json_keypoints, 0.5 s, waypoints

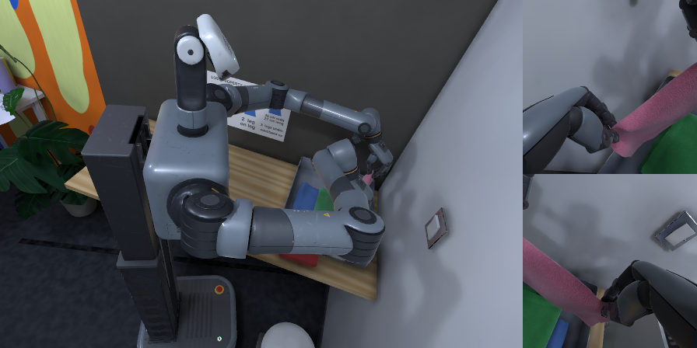R 576 35 257, 0 -1 -100, 77 -64 1, 1, tips 15 35 124, 24 51 125, 6 56 125, -13 47 121. L 719 200 261, 3 0 -100, -72 69 -2, 0, tips 16 -35 124, 24 -52 124, 6 -52 125, -13 -47 121. Base. Camera 96 -531 954, 17 71 -69, 98 -11 14
{"right": {"points": [576.3, 36.8, 376.9, 568.2, 42.0, 256.8, 584.7, 28.3, 257.0], "thumb": [15.0, 35.3, 123.9], "index": [23.8, 50.7, 124.9], "middle": [5.6, 55.7, 125.3], "ring": [-12.6, 47.4, 121.3]}, "left": {"points": [715.8, 200.3, 380.7, 711.7, 207.3, 260.5, 726.3, 193.2, 260.9], "thumb": [16.2, -35.0, 123.7], "index": [23.9, -51.5, 124.1], "middle": [5.6, -52.2, 125.2], "ring": [-12.6, -47.5, 121.4]}, "base": [0.0, 0.0, 0.000]}

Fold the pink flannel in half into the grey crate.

{"right": {"points": [606.5, 51.6, 352.6, 601.1, 53.8, 232.3, 618.5, 43.8, 233.0], "thumb": [23.0, 76.7, 101.6], "index": [21.9, 26.9, 112.4], "middle": [5.6, 42.2, 117.9], "ring": [-12.2, 48.0, 121.2]}, "left": {"points": [718.8, 236.2, 356.1, 715.6, 240.9, 235.9, 732.0, 229.6, 236.6], "thumb": [22.5, -74.9, 102.5], "index": [22.0, -31.3, 113.8], "middle": [5.6, -37.8, 117.7], "ring": [-12.7, -48.0, 121.2]}, "base": [-0.1, 0.0, 0.000]}
